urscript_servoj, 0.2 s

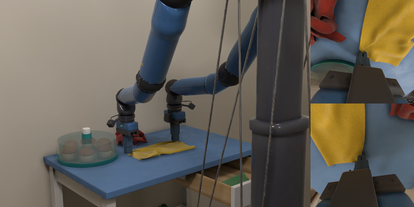R joints -8 28 52 0 -81 -84, 583 -142 844, -1 -1 -100, 100 5 -1, 2. L joints -13 32 43 0 -76 -74, 588 97 834, -1 0 -100, -100 -5 1, 2. Torso joints 794. Base. Camera -984 1012 1401, 81 -55 -20, -56 -83 -3
servoj([-0.1466, 0.4912, 0.9144, -0.0049, -1.4141, -1.4737]) # right
rq_move(250) # right
servoj([-0.2268, 0.5634, 0.7569, 0.0055, -1.3296, -1.2945]) # left
rq_move(250) # left
set_torso([0.794])
set_base([0.000, 0.000, 0.0000])

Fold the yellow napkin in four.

servoj([-0.1467, 0.4886, 0.9189, -0.0049, -1.4160, -1.4735]) # right
rq_move(244) # right
servoj([-0.2275, 0.5570, 0.7612, 0.0058, -1.3306, -1.2938]) # left
rq_move(246) # left
